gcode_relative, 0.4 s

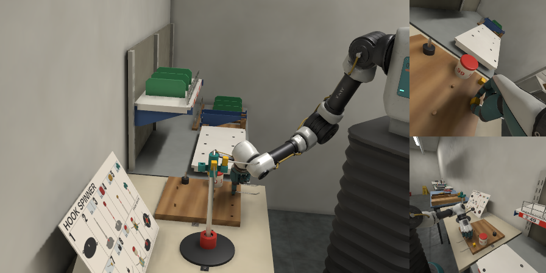R 225 -500 22, 4 -4 -100, -70 -72 0, 2, tips 15 35 124, 16 61 125, 6 44 72, -10 40 64, -21 39 57. Base. Camera 1223 509 764, -60 -72 -35, -78 62 6

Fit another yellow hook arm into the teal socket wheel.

G91 G1 X29.0 Y15.4 Z55.4 A1.0 B1.0 C12.2 S0.0
M100 (index) 0.0 -1.0 -0.5
M100 (middle) 0.1 0.3 -4.1
M100 (ring) 0.1 -0.2 -4.0
M100 (little) -0.3 0.1 -2.5
